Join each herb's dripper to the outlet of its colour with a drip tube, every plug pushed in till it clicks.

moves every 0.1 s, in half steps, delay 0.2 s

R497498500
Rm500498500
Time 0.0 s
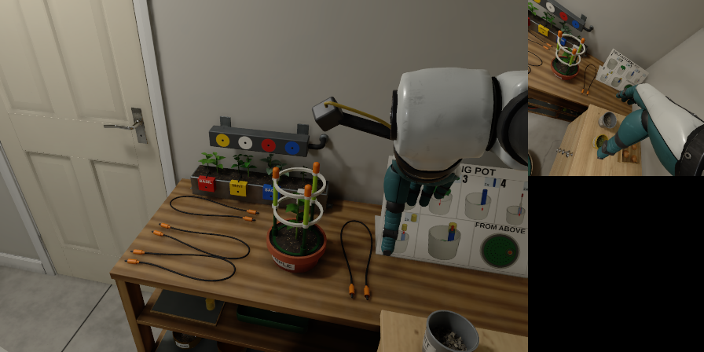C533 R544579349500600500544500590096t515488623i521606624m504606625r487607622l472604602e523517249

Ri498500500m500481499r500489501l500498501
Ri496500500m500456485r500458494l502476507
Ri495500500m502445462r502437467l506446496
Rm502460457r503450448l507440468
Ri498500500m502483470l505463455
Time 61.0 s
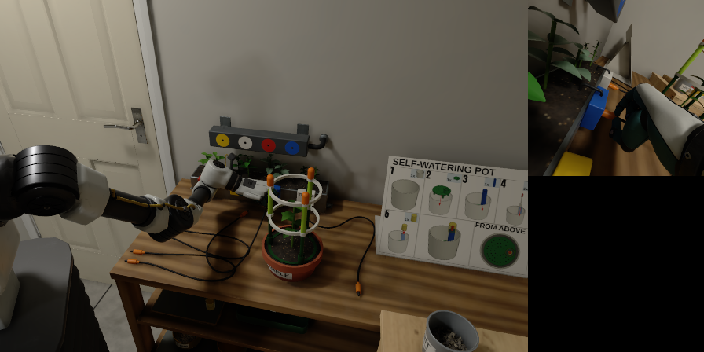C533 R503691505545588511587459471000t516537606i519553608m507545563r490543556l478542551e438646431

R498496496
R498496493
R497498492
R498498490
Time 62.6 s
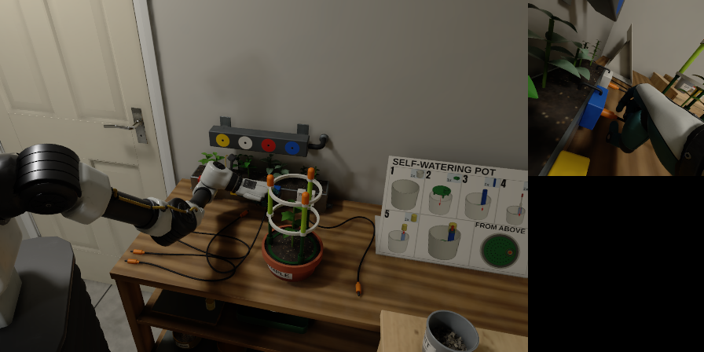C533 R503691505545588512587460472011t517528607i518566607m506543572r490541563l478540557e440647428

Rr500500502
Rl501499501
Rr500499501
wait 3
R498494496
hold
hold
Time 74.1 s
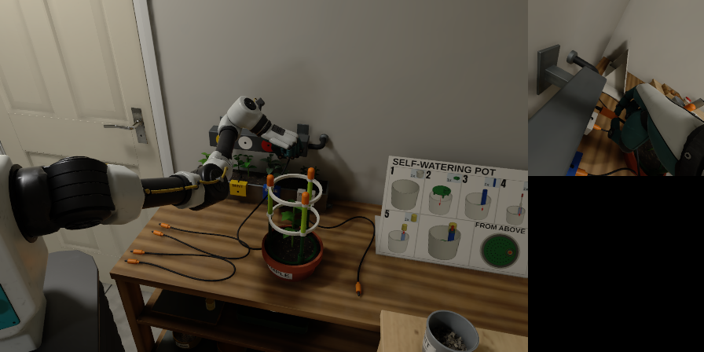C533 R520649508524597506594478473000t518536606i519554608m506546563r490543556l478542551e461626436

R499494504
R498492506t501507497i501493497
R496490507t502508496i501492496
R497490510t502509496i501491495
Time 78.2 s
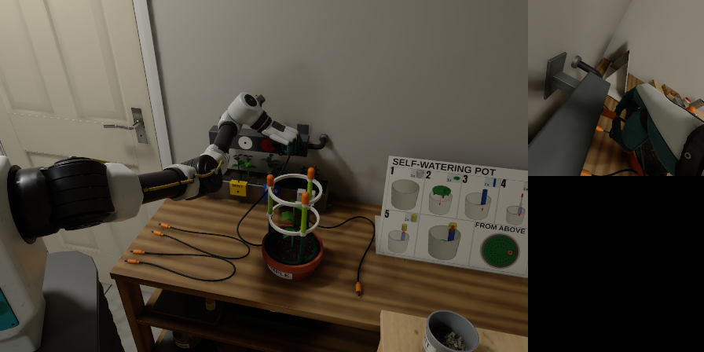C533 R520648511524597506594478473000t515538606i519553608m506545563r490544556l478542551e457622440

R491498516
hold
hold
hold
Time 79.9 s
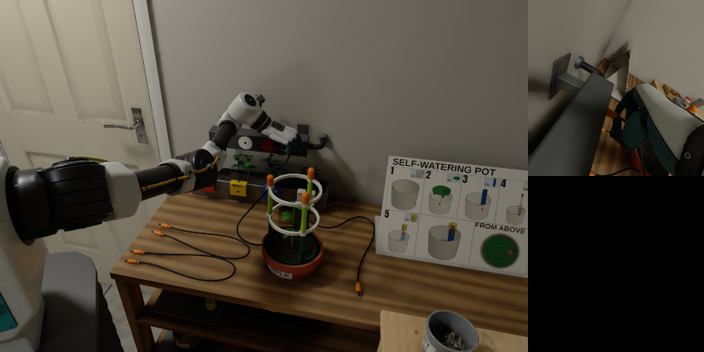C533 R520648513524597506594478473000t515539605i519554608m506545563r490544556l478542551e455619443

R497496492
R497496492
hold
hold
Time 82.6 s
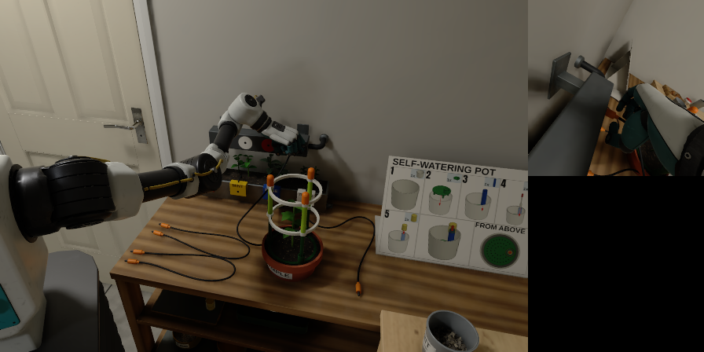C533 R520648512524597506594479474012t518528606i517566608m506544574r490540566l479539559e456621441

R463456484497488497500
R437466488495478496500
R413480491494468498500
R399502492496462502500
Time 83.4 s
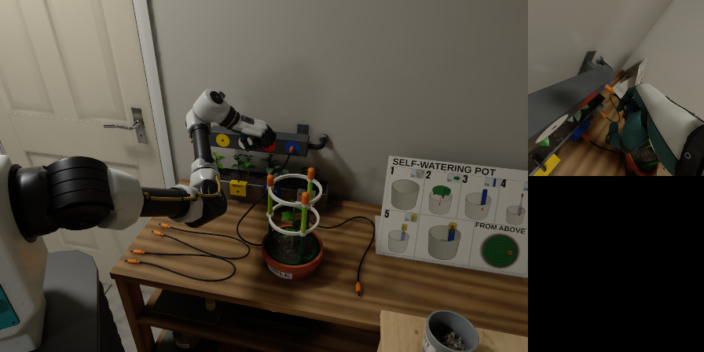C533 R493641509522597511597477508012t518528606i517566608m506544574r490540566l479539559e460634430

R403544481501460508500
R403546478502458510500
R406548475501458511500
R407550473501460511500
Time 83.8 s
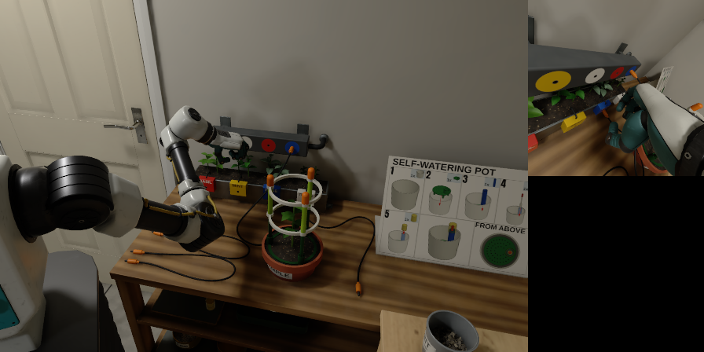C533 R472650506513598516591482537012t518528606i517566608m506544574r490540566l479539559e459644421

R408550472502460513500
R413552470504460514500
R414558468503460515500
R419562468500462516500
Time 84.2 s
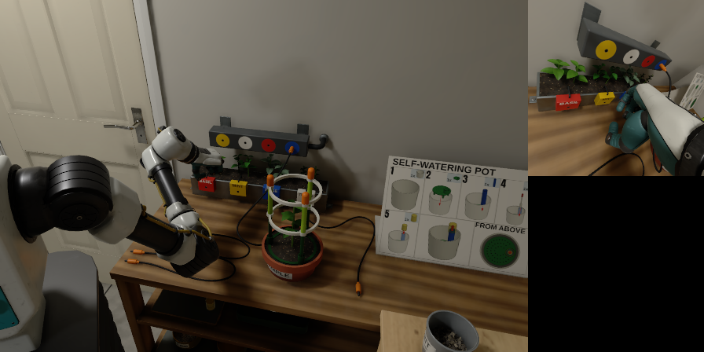C533 R452662500500598519577488562012t518528606i517566608m506544574r490540566l479539559e456653409

R422564468500464516500
R427568469503466515500
R431570470503468515500
R440566472501472514500
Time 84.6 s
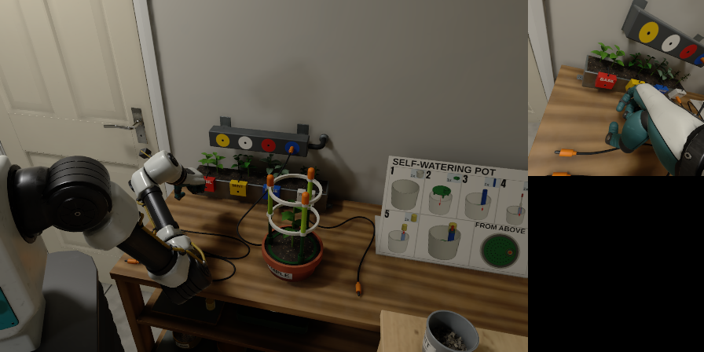C533 R434676494484597517558495581012t518528606i517566608m506544574r490540566l479539559e453660396

R451558477501476511500
R462550480499482510500
R470538485501486508500
R484520491
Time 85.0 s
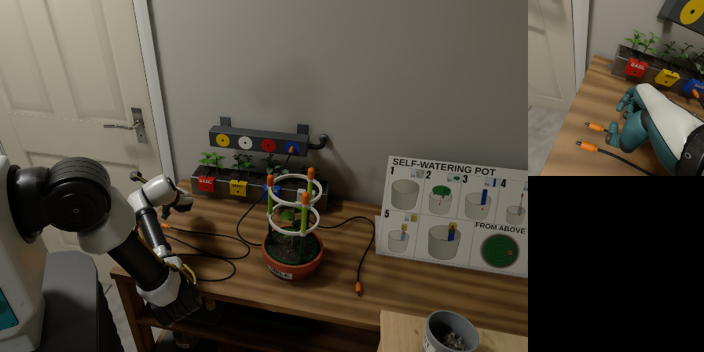C533 R422690488472595514542499591012t518528606i517566608m506544574r490540566l479539559e449664385

hold
hold
R497496500
R497496500
hold
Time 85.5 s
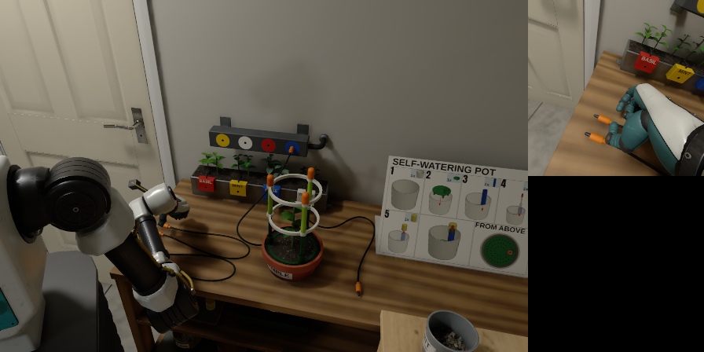C533 R419694487468594513537500593012t518528606i517566608m506544574r490540566l479539559e448665382

hold
R499498502
R499498504
hold
hold
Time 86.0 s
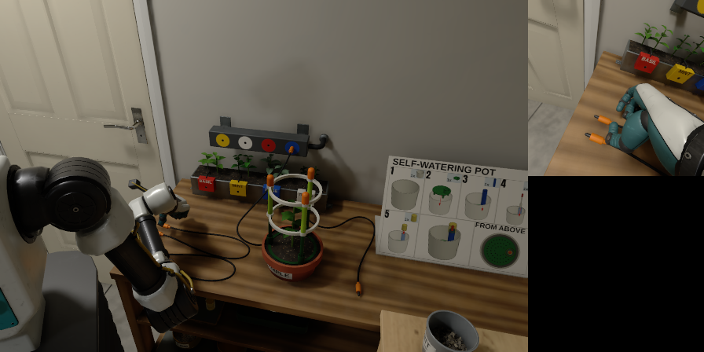C533 R419694487468594513538500593012t518528606i517566608m506544574r490540566l479539559e448665382

hold
R498512499
R498526499
R498532499
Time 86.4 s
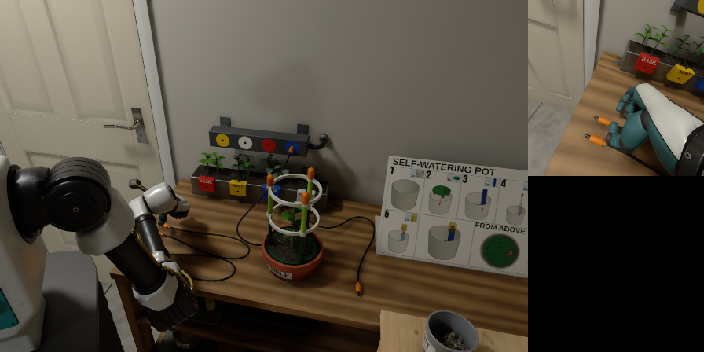C533 R419694488468594513538500593012t518528606i517566608m506544574r490540566l479539559e448665382

R497530500
R498528499
R498524499
R498518499
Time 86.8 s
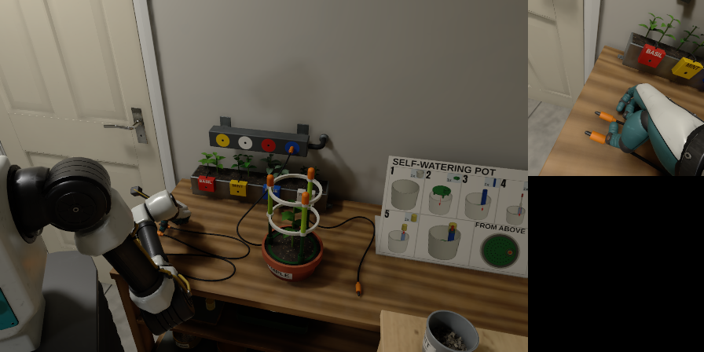C533 R419701488468594513538500593012t518528606i517566608m506544574r490540566l479539559e446666381

R498512499
hold
hold
Rt500504500i501495500
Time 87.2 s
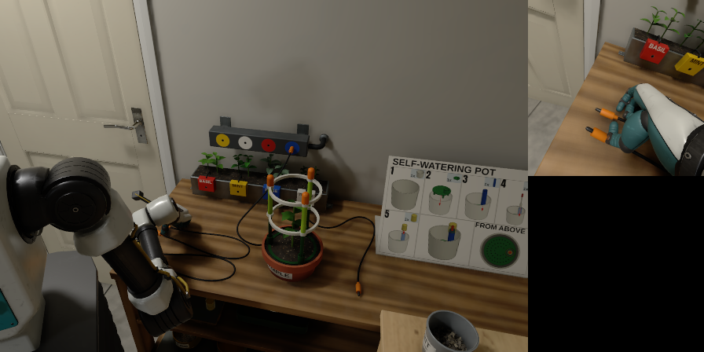C533 R419704488468594513537500593011t518528606i517566608m506544574r490540566l479539559e445666380

hold
Ri500495500
Rt499503500i500495500
Ri500495500
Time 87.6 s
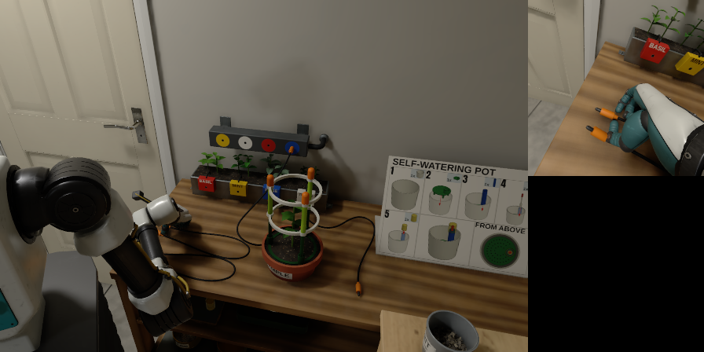C533 R419704488468594512537500593007t518530606i518562608m506544574r490540566l479539559e445666381

Rt500503500i501495500
Rt500503500i501495500
Rt500504500i501495500
Rt500500499i500498499
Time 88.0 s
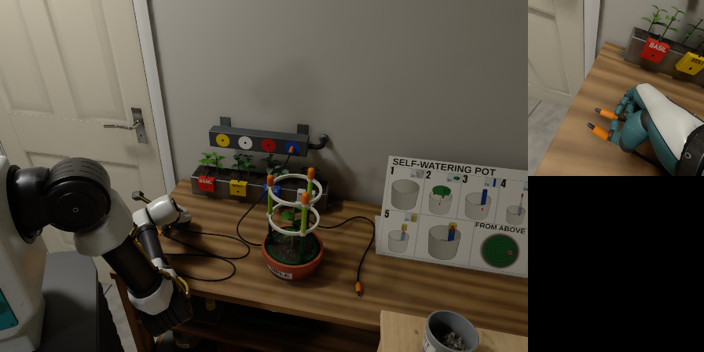C533 R419704488468594512537500593001t517533606i519556608m506544574r490540566l479539559e445666380

Rt500504498i500496497m500500499r500501499l500500499
Rt501507497i501493496m500500497r500500497l501500497
hold
Rt501507497m500500497r500500497l501501497
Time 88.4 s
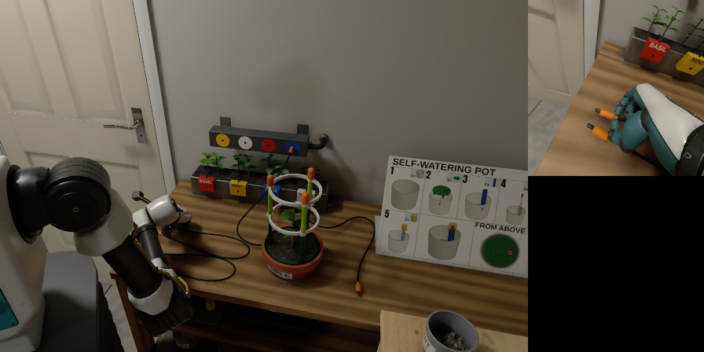C533 R419705488468594513537500593001t517534606i519555608m506544573r490540565l478539559e445666380

Ri501494497m500500497r500500497l501501497
Ri501495497m500500497r500500497
Rm500500497r500500497l500500498
Rm500500497r500501497l500500498
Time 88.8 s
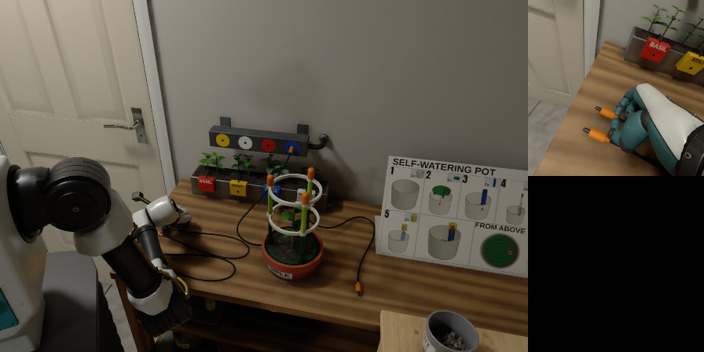C533 R419705488468594513537500593000t518536606i519553608m507544569r490540561l479540555e445666380

R497490500t501508496i502492496m500500497l500501498
R497476500t501510495i502491495m500500497
R503458503500502497500t501506497i501493497m500500497r499501498l500501499
R512444505499508492500t501505498i499495497m500501498
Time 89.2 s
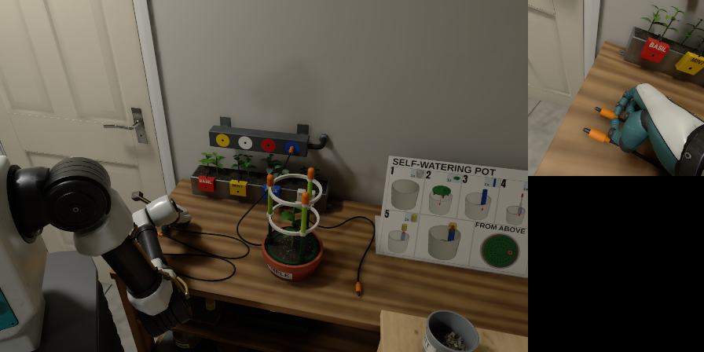C533 R419704487469594513538500593000t517536606i521553608m507544566r490541558l479540552e445666380

R521430510499516489500i498495497l500501499
R528418513499524486500i499494497r500502499
R535412517500530487500t501507497i500493496
R544408519502536489500t501508496i501492495
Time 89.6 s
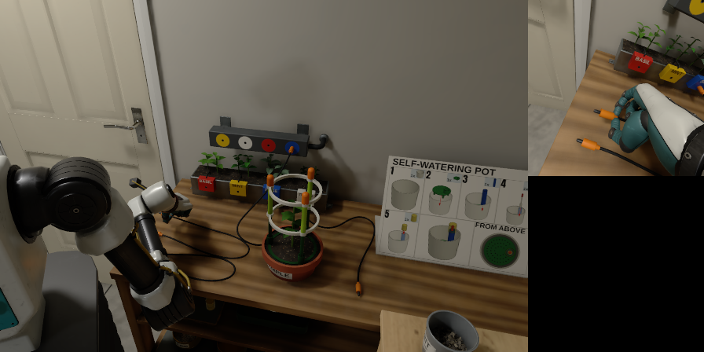C533 R423692489475596515545498589000t517536606i520553608m507545563r490542556l478541551e446666383

R551416520502542491500t502509495i502491494
R557432520504548493500t502511495i502490494
R560454519504552493500t502512494i502489493
R558474518502552491500
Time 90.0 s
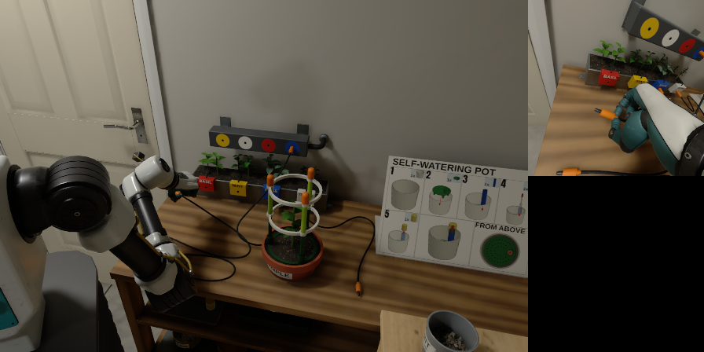C533 R433674493487597521568493573000t517536606i519553608m507545563r490543556l478542551e445664394

R559488517501552493500i502488493
R558496515502552494500
R558504513504552493500
R559512511502552491500
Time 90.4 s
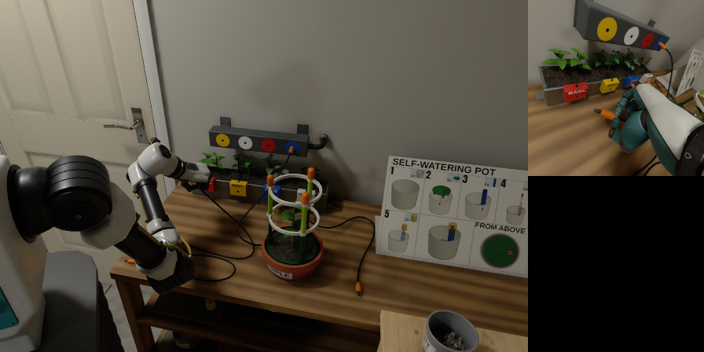C533 R447670498501597525590488542000t517537606i519553608m507545563r490543556l478542551e443661404

R559530508502552491500
R556550506499550492500
R548562502498544493500
R541566501500536494500
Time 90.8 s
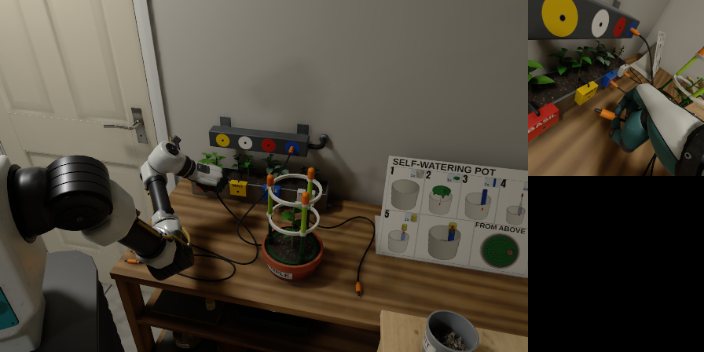C533 R461675500516596523598483505000t517537606i519553608m507545563r490543556l478542551e441658411

R530560499501526496500
R520550498501518498500
R511532496501510498500
R503512497
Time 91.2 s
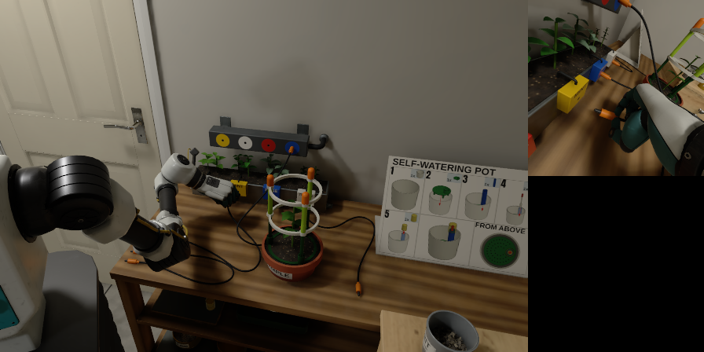C533 R469689500524595518596479481000t517537606i519553608m507545563r490543556l478542551e439656416

R500500497
hold
hold
hold
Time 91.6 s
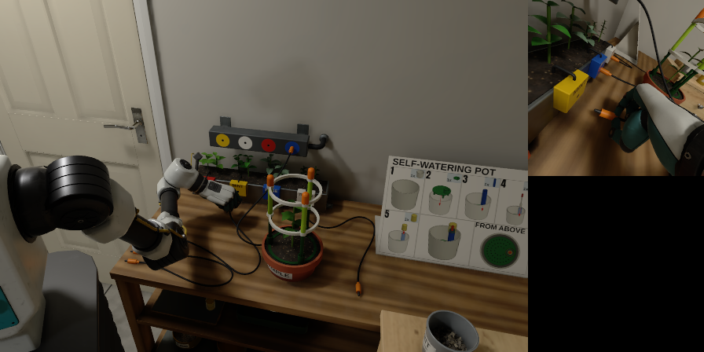C533 R470692500525595518595479478000t517537606i519553608m507545563r490543556l478542551e438656417

hold
R498496496
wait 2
R500496497
hold
R500496500500502500500
R503496505
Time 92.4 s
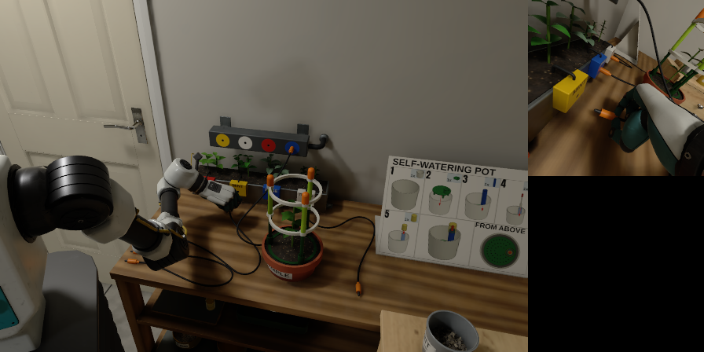C533 R470692500525595518595479479000t517537606i519553608m507545563r490543556l478542551e438656416

R505494512499504502500
R508494518499504502500
R509494521498504499500
R507496519498504499500
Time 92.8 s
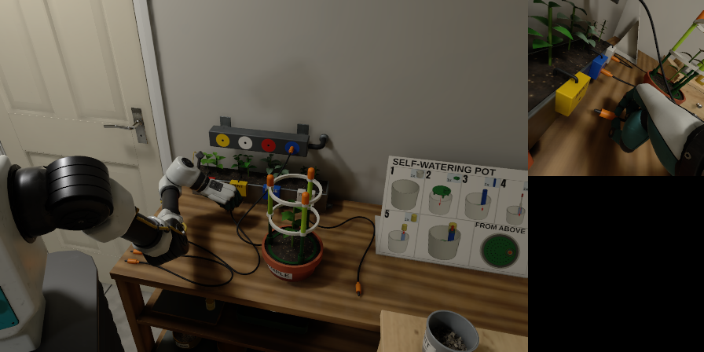C533 R471692502525596516595480477000t517537606i519553608m507545563r490543556l478542551e437655419

R505494515499504502500
R505494512499504502500
R505494510
R503496508501502498500
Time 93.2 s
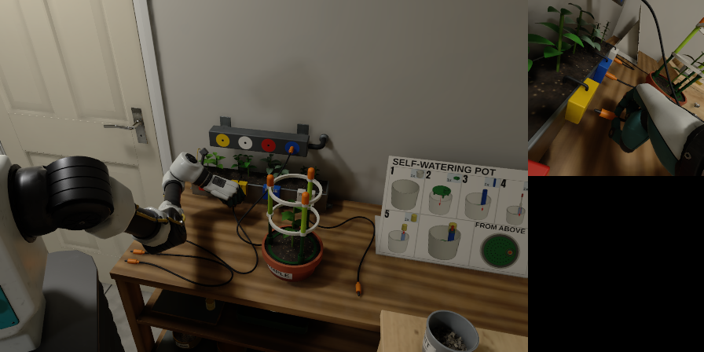C533 R473692506525596514594479474000t517537606i519553608m507545563r490543556l478542551e435651424

R502496507
R500496506
R499496504
R499496504
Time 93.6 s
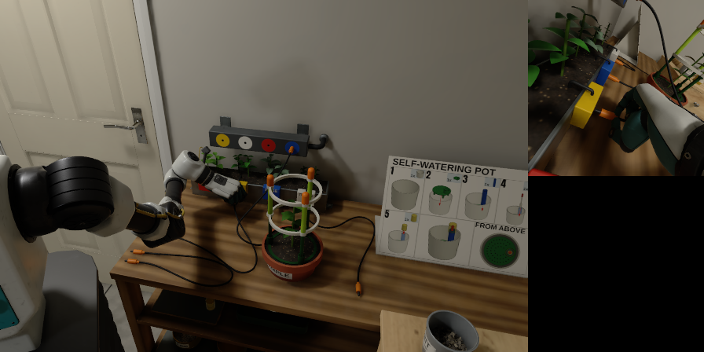C533 R474692508526596514594479473000t517537606i519553608m507545563r490543556l478542551e434649427

R498494506
R495492506
R493492508
R495494506
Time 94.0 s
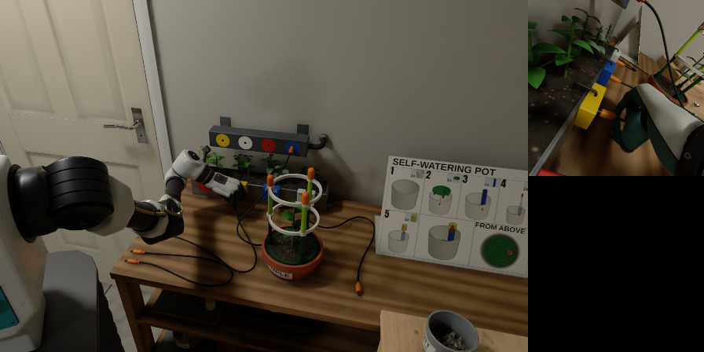C533 R474692510526596514594479473000t516537606i519553608m507545563r490543556l478542551e433647429

hold
R498494506
hold
hold
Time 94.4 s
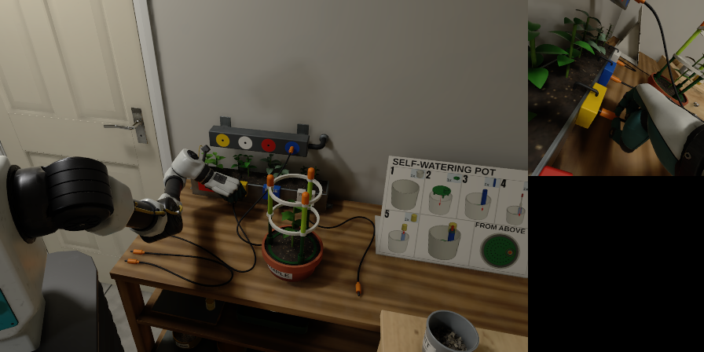C533 R474692510526596514594479473000t516537606i519553608m507545563r490543556l478542551e432647430

hold
R498494506t503514492i503486490
R498494511t503519489i504482487
R497492516t504519488
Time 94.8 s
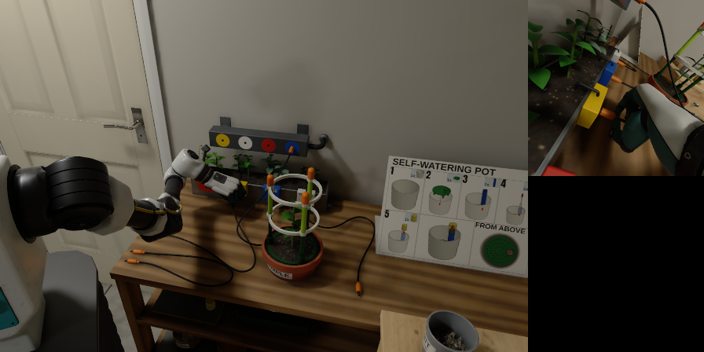C533 R474692510526596514594479473000t516537606i519553608m507545563r490543556l478542551e432646430

R497490519i504481486
hold
hold
hold
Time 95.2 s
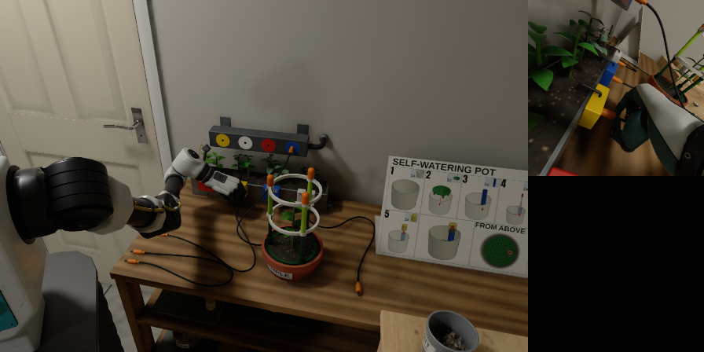C533 R474691512526596513594479472000t516538606i519553609m507545563r490543556l478542551e431645432

hold
R497490513
R497490519
R497488521
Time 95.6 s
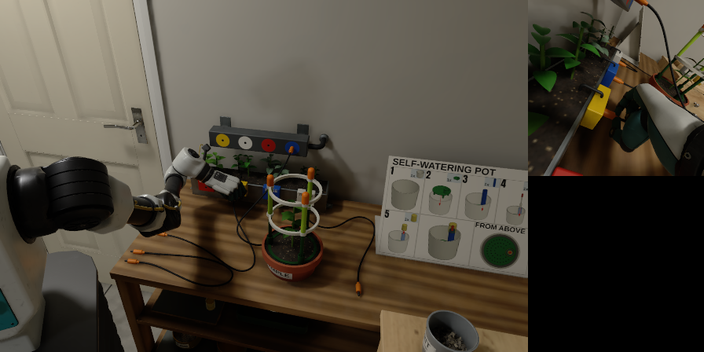C533 R474692512526596513594479472000t516538606i519553609m507545563r490543556l478542551e431644432

R497488521
R499490523
R499490520
R498492511
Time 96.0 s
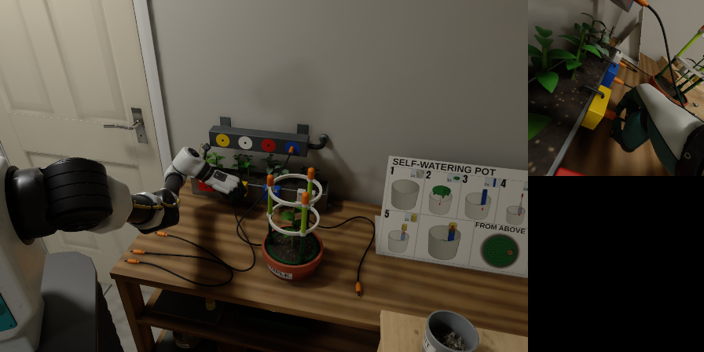C533 R474691512526596513594479472000t515538605i519554609m507545563r490543556l478542551e430643434

R497494503
R497494497500498500500
R497496492
R497496492
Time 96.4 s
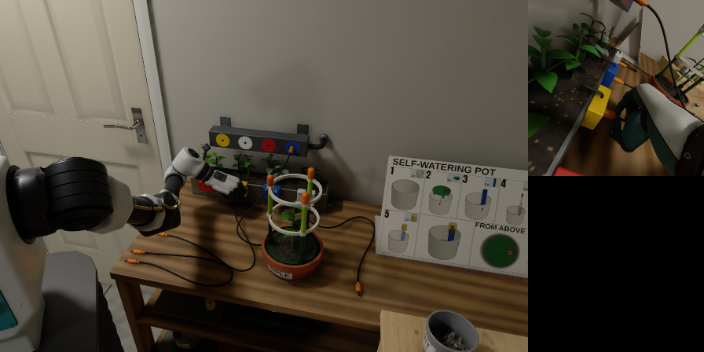C533 R474691512526596514594479472000t516538605i519553609m507545563r490543556l478542551e431644433

R498496490
hold
hold
hold
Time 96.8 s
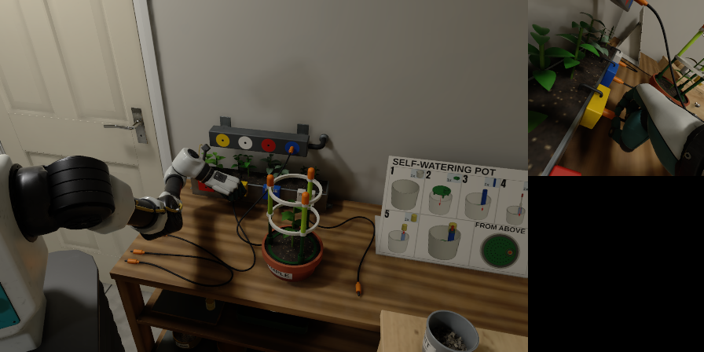C533 R474691512526596514594479473000t517538606i519553609m507545563r490543556l478542551e432646431

R498496496
R498496499
R498496499t502513492i503488490m500500502r500499502l500499501
Rt501501499i500502496m500499507r500499504l501498506
Rt501492502i499511499m500500507r500497507l501498505
Rt500490503i498512500m500500504r500498507l500499503
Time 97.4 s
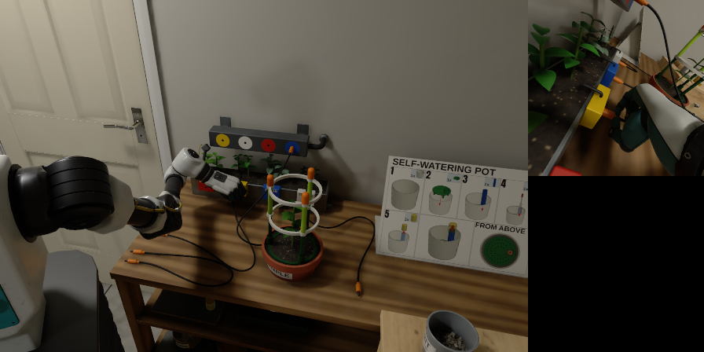C533 R474691512526596514594479473000t517538606i519553609m507545563r490543556l478541551e432645431

Rt500489503i499511501m500500502l500500502
Rt500496499i500504500m500500502l500500502
Rm500499504r500500502
Rt500501499i500499500l500500502
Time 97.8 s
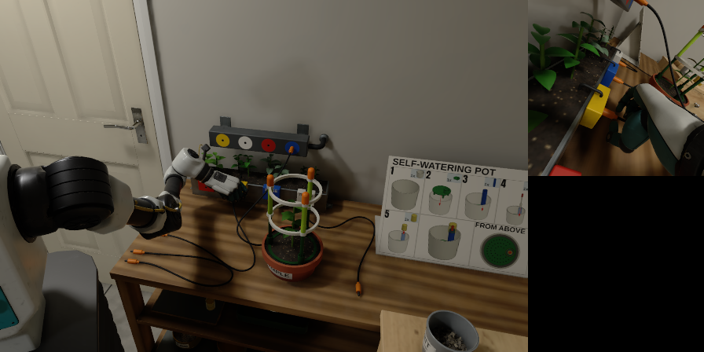C533 R474691512526596514594479473012t518528608i517566608m507544570r490540564l478539556e432645431

Rt500501500
hold
Rl501500501
hold
R498492496
R496484489
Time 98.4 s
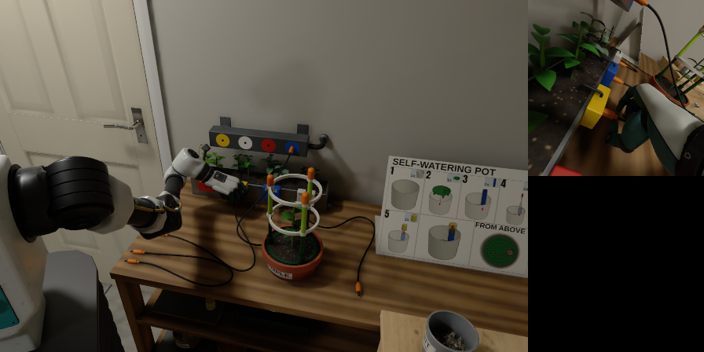C533 R474692512526596514594479473011t518528607i518566608m507543574r490540566l479539559e432645431

R494472479
R485456474499494502500
R475446474499486502500
R459440471499474504500
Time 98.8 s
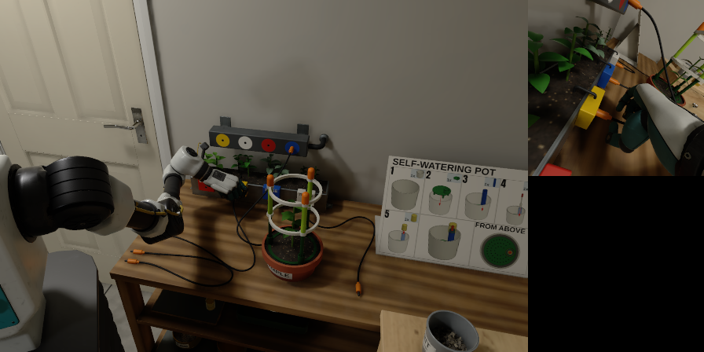C533 R473688509525596514594479473011t518528607i518566608m507543574r490540566l479539560e433647429

R445440469499462507500
R435446465501450508500
R430456461501444508500
R427468459501442508500
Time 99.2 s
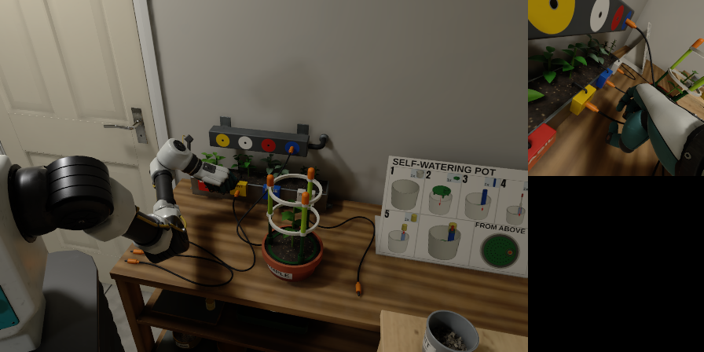C533 R463676504518597518598483496011t518528607i518566608m507543574r490540566l479539560e437654420

R427476456501442508500
R425484452501440508500
R424488451501440508500
R425490449501440508500
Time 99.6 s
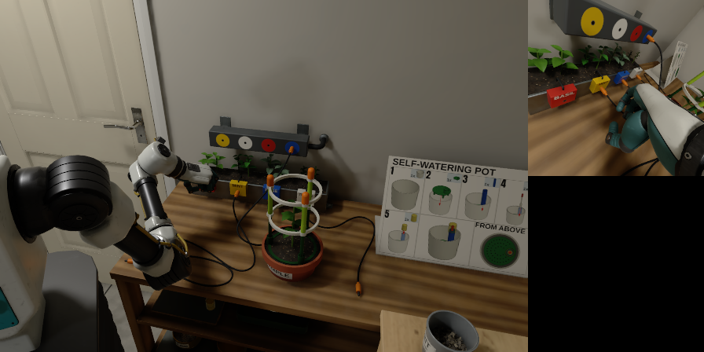C533 R449671496505597523594488532011t518528607i518566608m507543574r490540566l479539560e441661406

R425494449501442508500
R425500446499440507500
R425508443499440507500
R429524439498440509500
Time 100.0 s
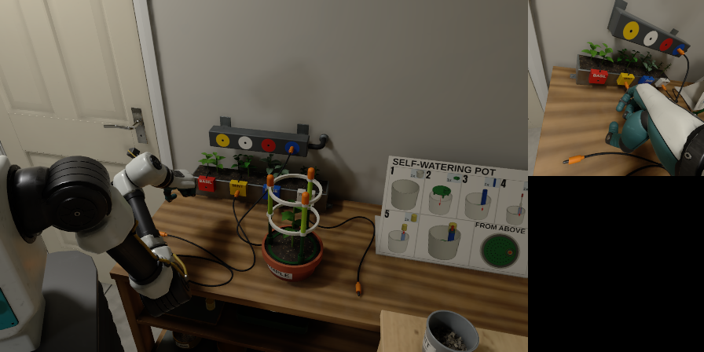C533 R431669484488597522568492573011t518528607i518566608m507543574r490540566l479539560e442665392

R434540436496442507500
R443554438496446507500
R450562441495452509500
R460566448495460509500
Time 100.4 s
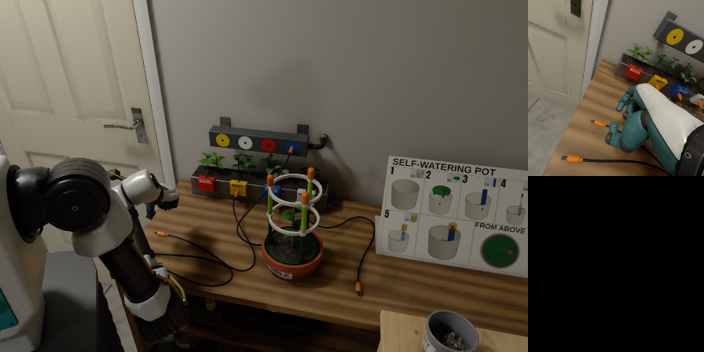C533 R416676471476596512530496595011t518528607i518566608m507543574r490540566l479539560e444667376

R468564454495466509500
R477554465498474509500
R484540476499482507500
R490524487499490504500
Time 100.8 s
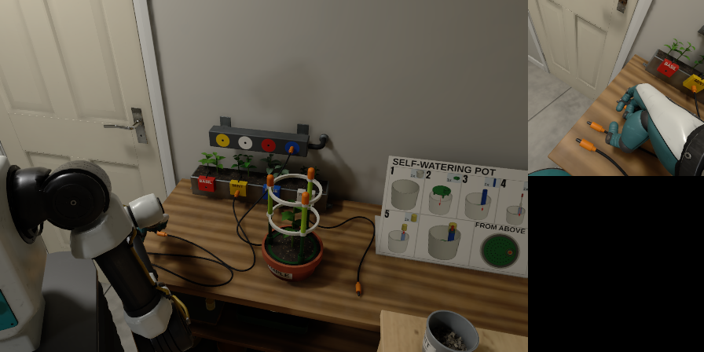C533 R408689460468595501502500600011t518528607i518566608m507543574r490540566l479539560e448665363

R495506496
hold
R497498500
R497500500
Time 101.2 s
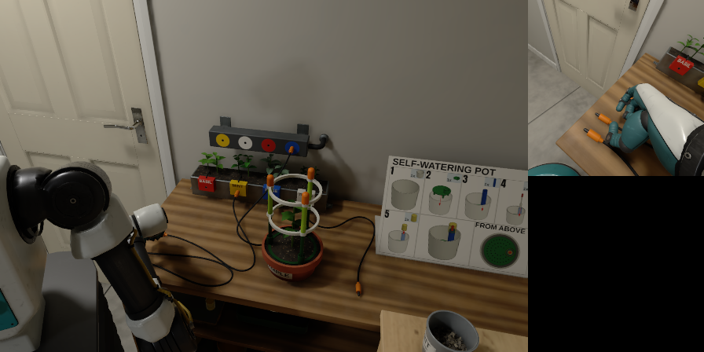C533 R406693457466594499496500600011t518528607i518566608m507543574r490540566l479539560e451663359

R497510500
R497524500
R498532499
R497534500
R497530500
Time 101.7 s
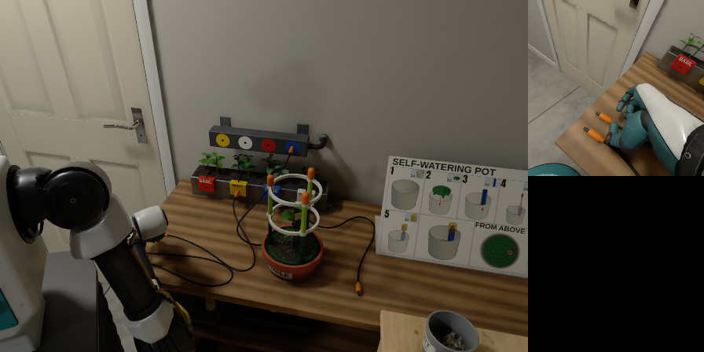C533 R406696457466594498496500600011t518528607i518566608m507543574r490540566l479539560e450663359

R497524500
R497516500
R498514499
hold
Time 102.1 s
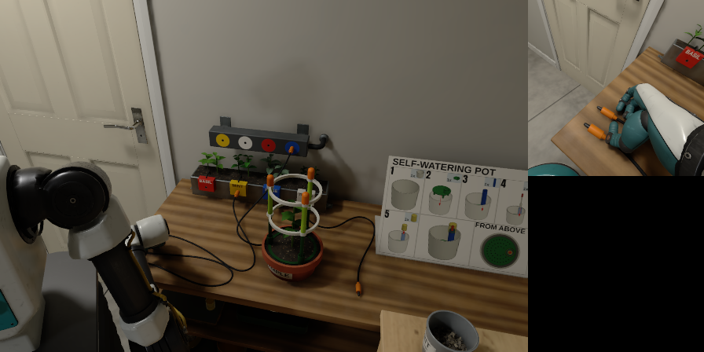C533 R406703457465594498496500600011t518528607i518566608m507543574r490540566l479539560e448664357

hold
Rt499504500i500495500
hold
Rt500504500i501495500
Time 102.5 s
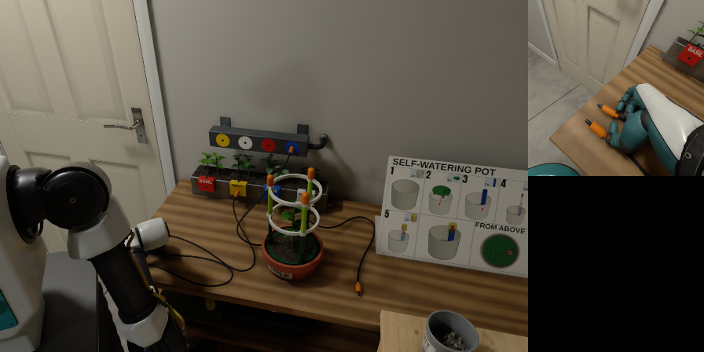C533 R406705457465594498496500600011t518529607i518566608m507543574r490540566l479539560e447664357

Ri501495500
Rt500503499i501495500
Rt499503499i500495500
Rt499504499i500495500
